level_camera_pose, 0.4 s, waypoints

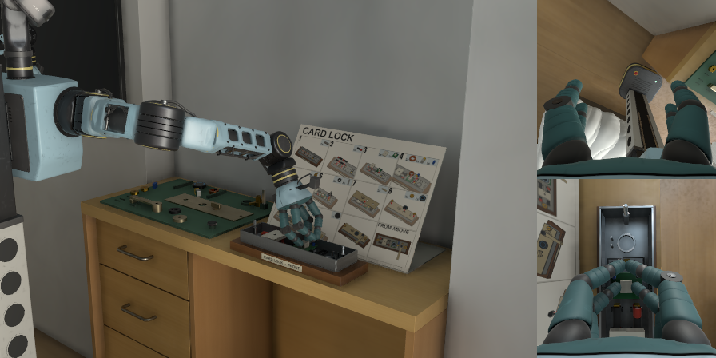R 93 549 1438, 36 88 -30, -65 1 -76, 0, tips 19 -8 128, 19 6 127, -19 14 131, -19 -15 130. L -727 356 2018, 0 100 0, 98 0 -18, 112, tips 19 66 131, 19 -66 131, -19 -66 131, -19 66 131. Base. Camera 613, 0 27 96, 100 0 0
R523637609536588470435501424000t500500500i500500500m500500500r500500500 L318589755500600500598500482112t500500500i500500500m500500500r500500500 B500500500

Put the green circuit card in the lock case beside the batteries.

R523638610t500502499i500497498m500488495r500511495
